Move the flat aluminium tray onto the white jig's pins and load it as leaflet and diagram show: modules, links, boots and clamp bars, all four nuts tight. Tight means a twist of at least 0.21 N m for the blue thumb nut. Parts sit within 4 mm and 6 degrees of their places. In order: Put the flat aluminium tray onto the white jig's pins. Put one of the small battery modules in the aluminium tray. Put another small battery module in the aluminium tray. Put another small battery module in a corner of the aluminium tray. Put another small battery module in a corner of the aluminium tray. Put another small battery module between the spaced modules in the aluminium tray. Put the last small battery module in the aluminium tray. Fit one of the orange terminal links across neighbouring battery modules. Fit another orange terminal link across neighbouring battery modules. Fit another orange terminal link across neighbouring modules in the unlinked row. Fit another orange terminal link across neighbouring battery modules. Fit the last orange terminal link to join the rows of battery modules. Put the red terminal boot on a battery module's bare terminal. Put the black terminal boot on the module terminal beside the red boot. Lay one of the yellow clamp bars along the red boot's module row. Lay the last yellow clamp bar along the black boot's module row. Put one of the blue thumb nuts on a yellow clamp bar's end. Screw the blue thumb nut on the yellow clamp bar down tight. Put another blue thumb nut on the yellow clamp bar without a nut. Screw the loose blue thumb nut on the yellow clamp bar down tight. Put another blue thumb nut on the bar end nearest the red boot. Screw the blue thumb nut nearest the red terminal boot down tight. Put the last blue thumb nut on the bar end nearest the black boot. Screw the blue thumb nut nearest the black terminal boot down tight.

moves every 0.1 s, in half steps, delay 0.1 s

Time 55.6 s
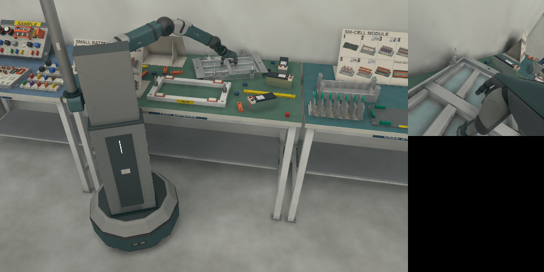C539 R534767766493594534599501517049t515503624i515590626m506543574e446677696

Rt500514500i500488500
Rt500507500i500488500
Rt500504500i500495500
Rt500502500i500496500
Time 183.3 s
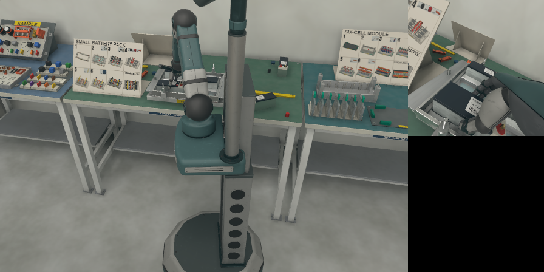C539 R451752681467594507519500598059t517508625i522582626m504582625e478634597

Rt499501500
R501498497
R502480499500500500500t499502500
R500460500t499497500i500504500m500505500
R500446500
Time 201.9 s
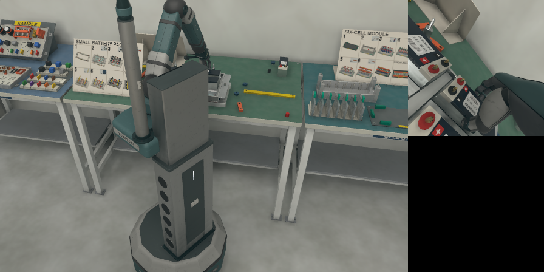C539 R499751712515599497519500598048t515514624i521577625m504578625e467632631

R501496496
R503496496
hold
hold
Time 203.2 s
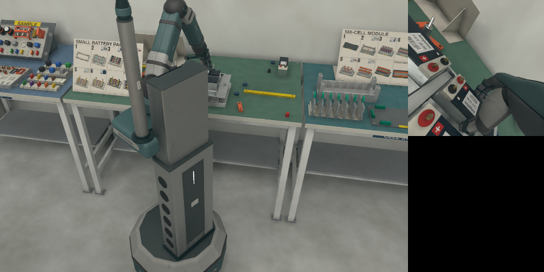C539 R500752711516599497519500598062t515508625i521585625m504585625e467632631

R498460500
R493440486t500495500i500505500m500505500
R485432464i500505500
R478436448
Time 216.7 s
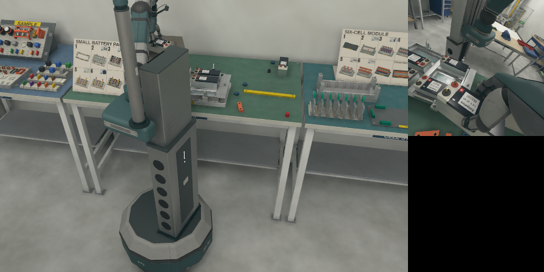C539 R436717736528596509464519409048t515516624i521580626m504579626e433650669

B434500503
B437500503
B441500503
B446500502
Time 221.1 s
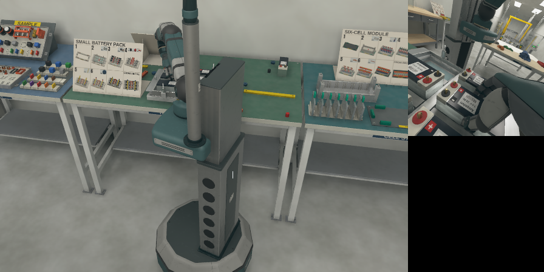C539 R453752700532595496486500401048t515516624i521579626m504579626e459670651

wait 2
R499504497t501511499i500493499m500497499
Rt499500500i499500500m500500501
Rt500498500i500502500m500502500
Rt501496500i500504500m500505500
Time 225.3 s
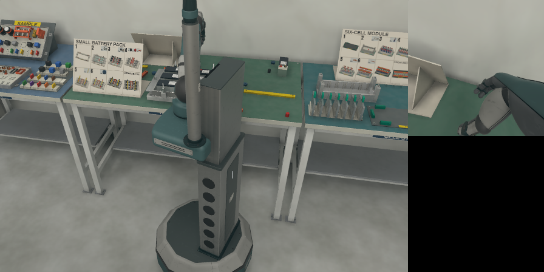C539 R484737770464590524554500584071t515504625i521590626m504590626e486660650

R519552543519528527500
R510556519511512513500
R505542503
R503520499
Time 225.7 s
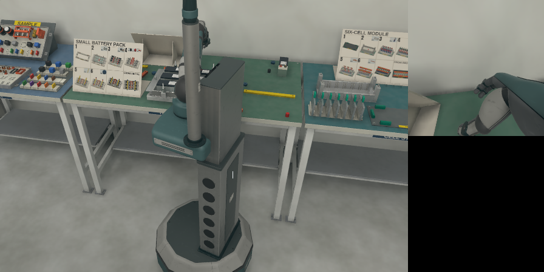C539 R487746778456580540568501573071t515504625i521590626m504590626e487669654

hold
hold
R501500498500500500500
B501500498
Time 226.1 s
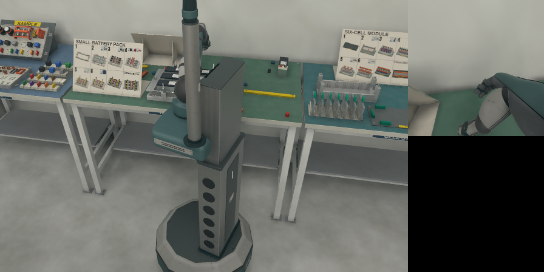C539 R487749778456580541568500573071t515504625i521590626m504590626e487671654

R500500500 B506500491
B512500481
B518500471
R500500500 B523499462
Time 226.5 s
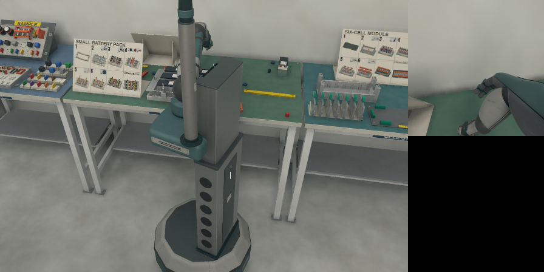C539 R492749780458580542571500571071t515504625i521590626m504590626e487671655

R503500499 B529499452
B534498445
R499502502 B538498439
B542497433
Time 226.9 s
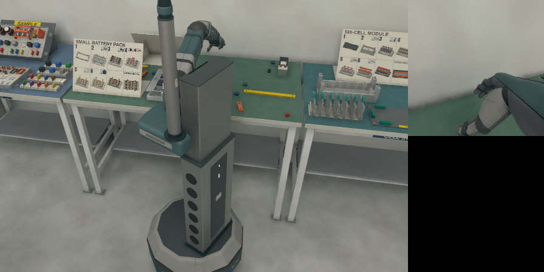C539 R517749785466580549582500557071t515504625i521590626m504590626e490671664

R502500501 B545497428
B548497424
R500500500500500500500 B549497423
B550496420
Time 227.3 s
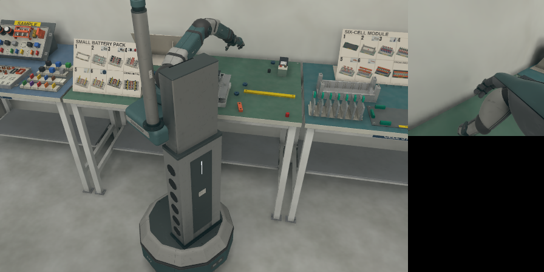C539 R545749785476580555592500540071t515504625i521590626m504590626e493671671

B550496420
B549496423
B547496426
B545497429
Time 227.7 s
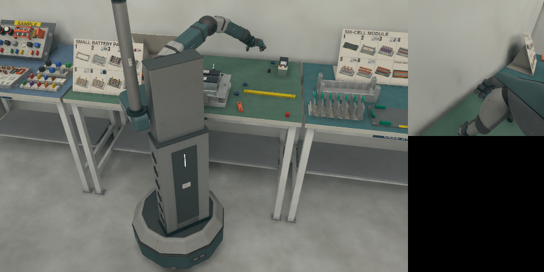C539 R582749777492580559599500513071t515504625i521590626m504590626e503671682

B542497434
B539497438
R500500500 B535498445
B529498455
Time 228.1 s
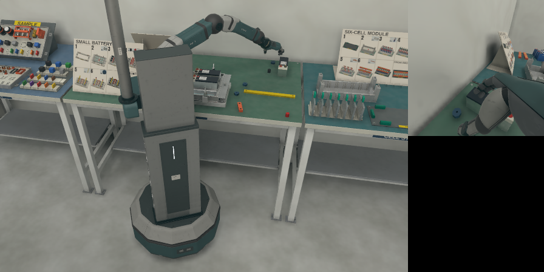C539 R606749766504580560600500494071t515504625i521590626m504590626e510671687

B524499463
R501498497 B518499471
B512499480
R498500501 B506499489
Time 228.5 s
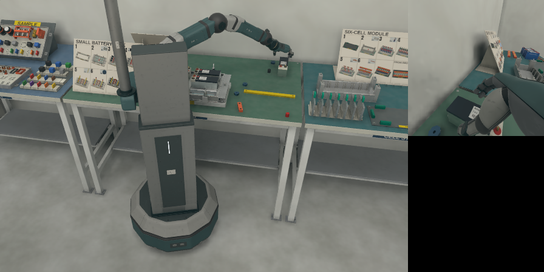C539 R616749759509580559599500486071t515504625i521590626m504590626e513671689

R498498501
hold
hold
hold
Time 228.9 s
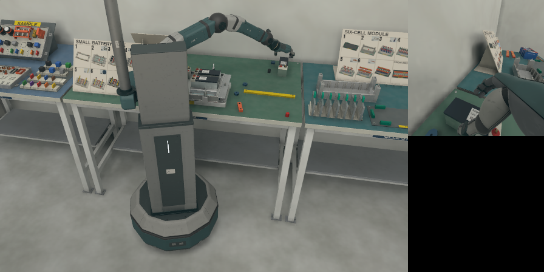C539 R617749759509580559599500485071t515504625i521590626m504590626e514671690

hold
hold
hold
hold
R505522502 B500500500
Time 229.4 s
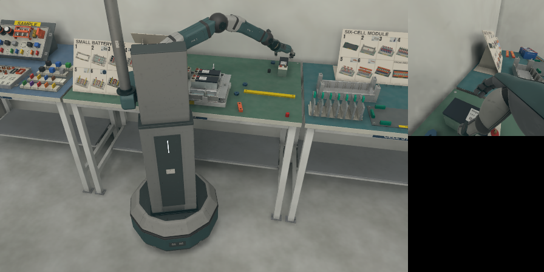C539 R617749759509580559599500485071t515504625i521590626m504590626e514671689

R510546502
R510554502
R507548501
R502540499
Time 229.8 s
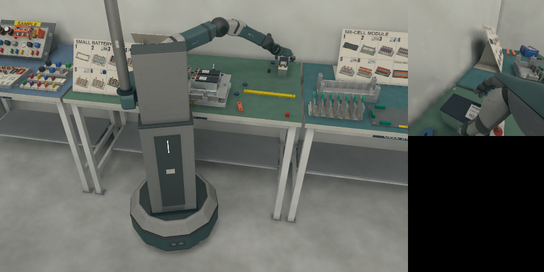C539 R619756759509580559599500485071t515504625i521590626m504590626e516678690

R500534500
R500520500
R500508500
hold
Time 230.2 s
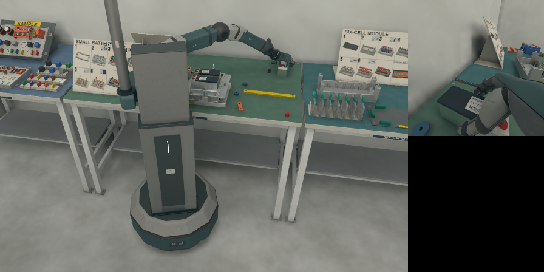C539 R619764759509580559599500485071t515504625i521590626m504590626e517684691

Rt500505500i500495500m500494500
Rt500511500i500489500m500488500
Rt500511500i500489500m500488500
Rt500510500i500490500m500493500
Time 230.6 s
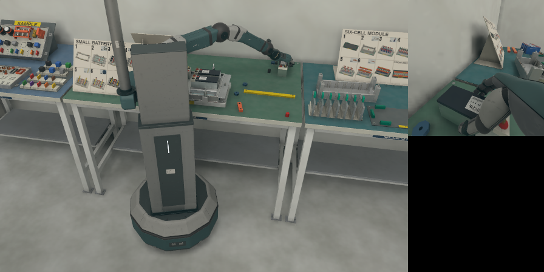C539 R619764759509580559599500484062t515508625i521585626m504585626e517684691

Rt500498500i500499500m500499500
Rt501509499i500493499m500496499
Rt502521496i500486497m500492497
Rt502530493i500480496m500489497
hold
Rt502530492i499478495m501486497
Rt502529493m501487497
Rt501527494i499479496
Rt501525495i500481497m500488498
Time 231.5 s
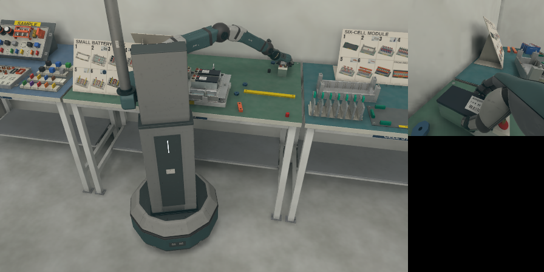C539 R619764759509580559599500484048t516515624i521579625m504578625e517684691

R497494499t501523495i500483497m500490498
R491472495t501521496i500484498
R480446487t501520497i499485498
R455436471t503519497i499486498m500491498
R428442453i499487498
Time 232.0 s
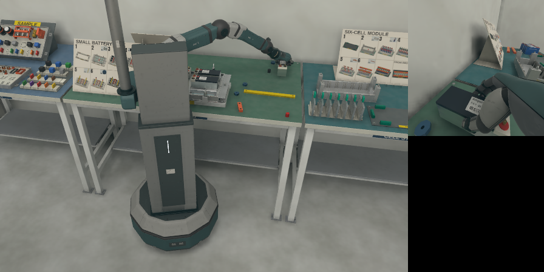C539 R617760758509580559599500484048t513514624i521578626m504578626e515677690

R414452447t504519497i500488498
R414456447m501492498
R412460448
R413460449499500503500
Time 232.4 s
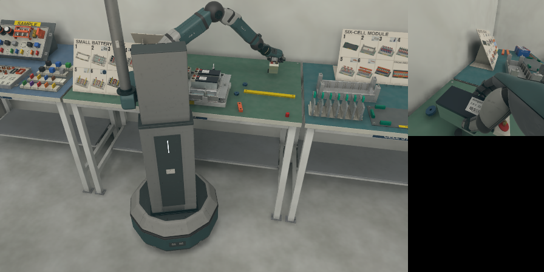C539 R600750747510580559599499484049t513514624i521578626m504578626e507653685

R413460449
R413460449500500500500
R413460449500500500500t505520497
R413460449
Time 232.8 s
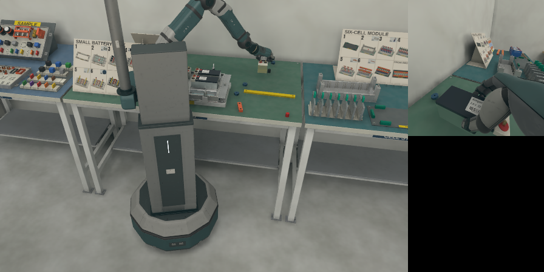C539 R579742734511580559599499483049t513514624i521578626m504578626e493633676

R414460448
R414460448499502503500
R418462451
R422464456
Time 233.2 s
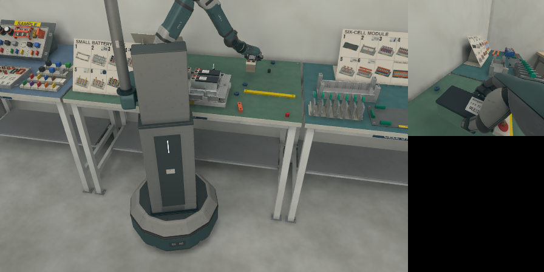C539 R561734722511580559598500482049t514514624i521578626m504577626e479621668

R438470464500500500500
R456478475
R479488488
hold
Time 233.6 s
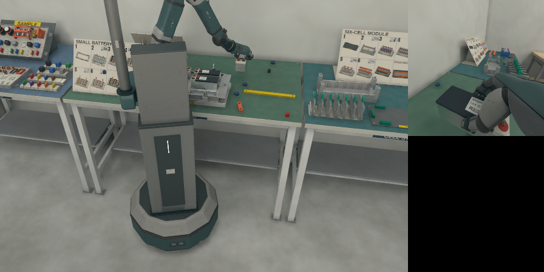C539 R549729715511580559598499482049t514514624i521578626m504577626e470617663

hold
hold
Rt505520497m500493498 B500500501
B500500510
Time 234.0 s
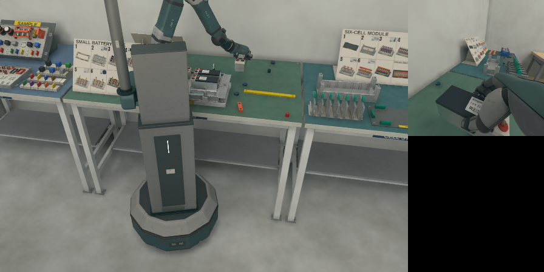C539 R549729715511580559598500482049t514514624i521578626m504577626e470617663

B500500527
B500500545
R496494500 B500500556
B500500560
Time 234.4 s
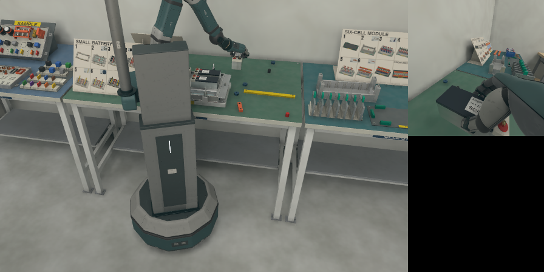C539 R541729725505580559600500491049t515514625i521578626m504577625e466617666

B500500556
B500500546
B500500530
B500500513
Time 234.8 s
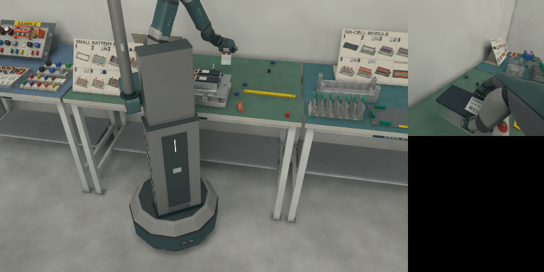C539 R525729739496580560600500507049t516514625i521578626m504577625e462617669

R502494498 B496500501
B490500498
B483500498
R499494496 B477500499
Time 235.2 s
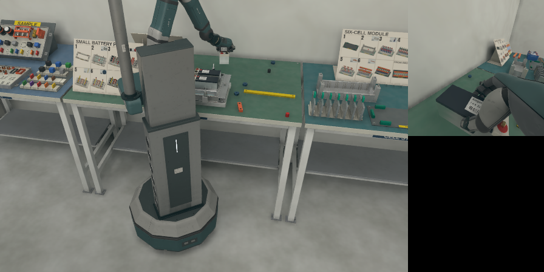C539 R526729737495580559600500508049t516514625i521578626m504577625e463617665

B470500499
B463500499
B457500499
B453500499
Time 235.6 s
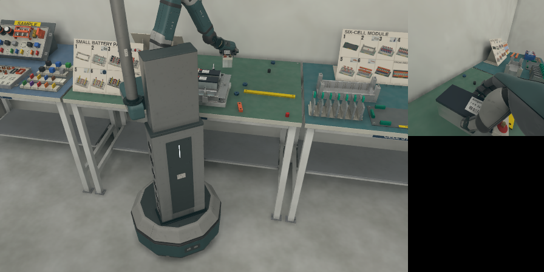C539 R531729724495580559600500508049t516514625i521578626m504577625e469617651

B448500499
B443500500
B439500500
B435500500
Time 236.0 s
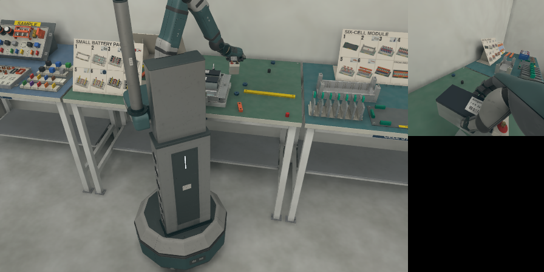C539 R539729705495580559600500508049t516514625i521578626m504577625e476617635

B432500500
B430500501
B429500501
B428500501
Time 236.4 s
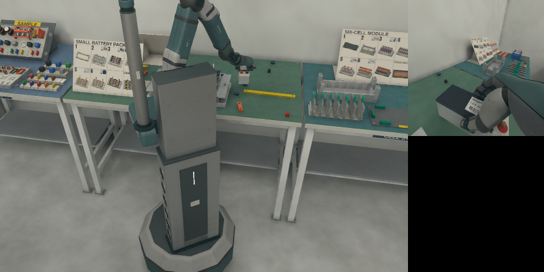C539 R550729678495580559600500508049t516514625i521578626m504577625e487617607

B428500501
B428500500
Rt503521497m500493499 B429500500
B431500501
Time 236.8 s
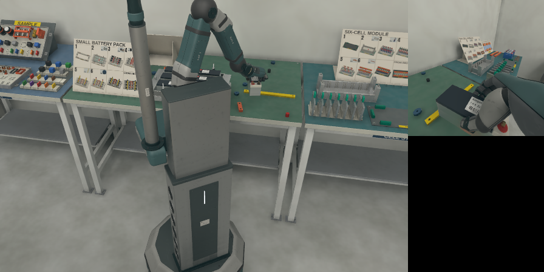C539 R564729645495580559600500508049t516514625i521578626m504577625e503617571

B433500501
B436500500
Rt503520497 B440500500
B444500501
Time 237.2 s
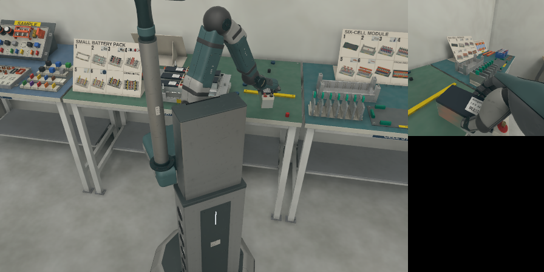C539 R574729622495580559600500508049t515514625i521578626m504577626e511617551

B448500501
B454500500
Rt504519497 B459500500
B465500500
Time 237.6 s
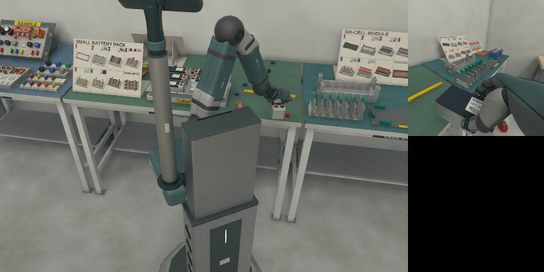C539 R583729599495580560600500508049t514514625i521578626m504577626e522617526

B471500500
B478500500
B484500500
B491500501
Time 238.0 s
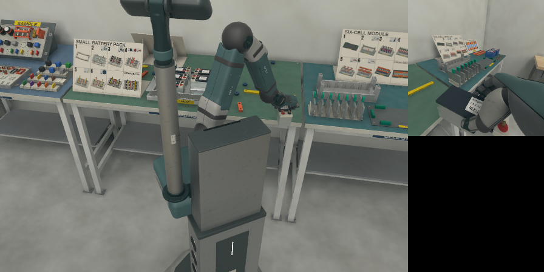C539 R588729589495580560600500508049t515514625i521578626m504577626e525617518

B498500500
B504500494
B510500486
B515500477
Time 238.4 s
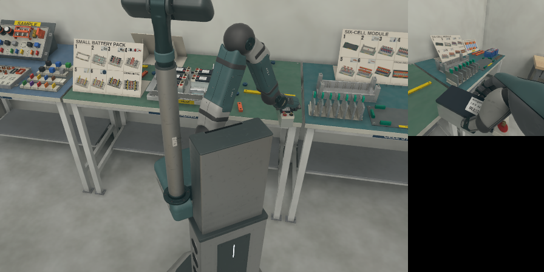C539 R589729587496580560600500507049t515514625i521578626m504577626e526617517

R500496500 B520500468
B525499459
B530499451
R499494498 B534498446
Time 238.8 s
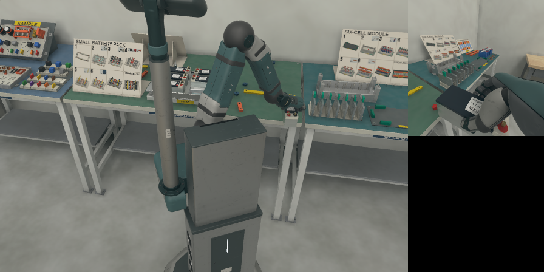C539 R597729586502580560600500496049t515514625i521578626m504577626e527617525

B538498439
B541498434
R500496500500500500500 B544497429
R501496497 B546497424
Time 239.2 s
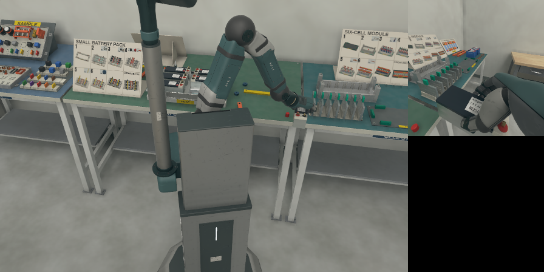C539 R608729584512580558598500480049t515514625i521578626m504577626e528617534

B548497423
B549496421
B550496418
B550496420
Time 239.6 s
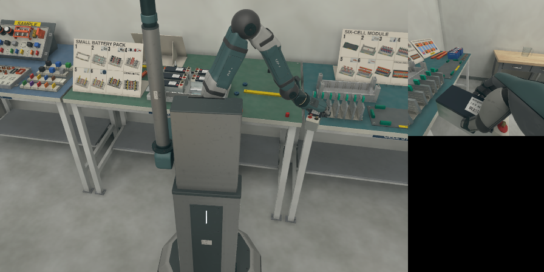C539 R624729578526580554590500457049t515514625i521578626m504577626e535617548

B549496421
B548496423
B547496426
B544497431
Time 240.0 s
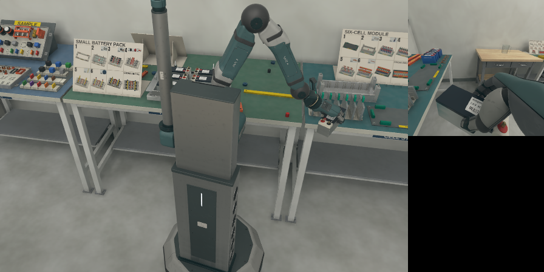C539 R638729568538580546577500436049t515514625i521578626m504577626e544617561

B541497435
B538497439
R498494499 B533498446
B529498455
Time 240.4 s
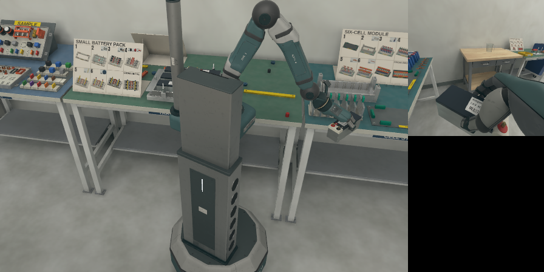C539 R648729557547580537562500422049t515514625i521578626m504577626e554617569

B525498461
B520499469
R497494501 B514499477
R498494501 B509499484
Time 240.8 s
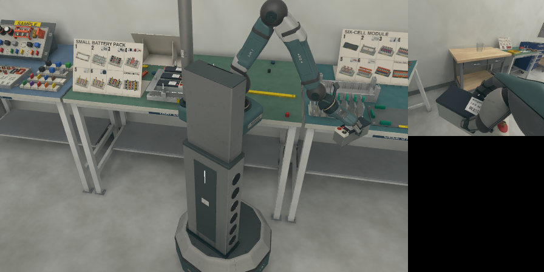C539 R653729550551580531552500414049t515514625i521578626m504577626e562617574

R498494501
hold
hold
hold
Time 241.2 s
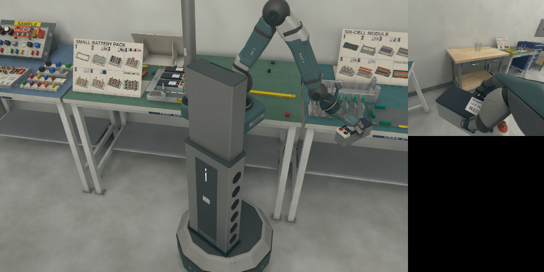C539 R654729549551580530551500414049t515514625i521578626m504577626e563617575

hold
hold
hold
hold
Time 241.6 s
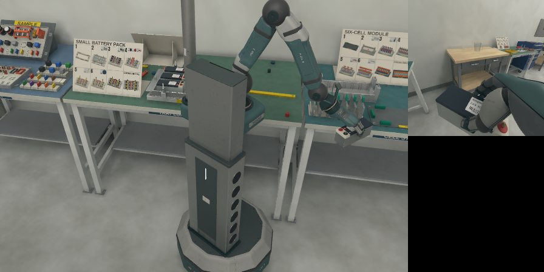C539 R654729548552580530550500414049t515514625i521578626m504577626e563617575

hold
R489494528496488507500 B500500500
R479492559490476514500
R470490583487466519500
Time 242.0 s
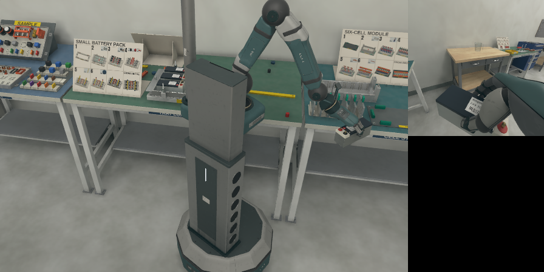C539 R653729550549582530553500415049t515514625i521578626m504577626e562616575

R466492599484458523500
R465494605484452523500
R466492607484450523500
R462492608484448523500
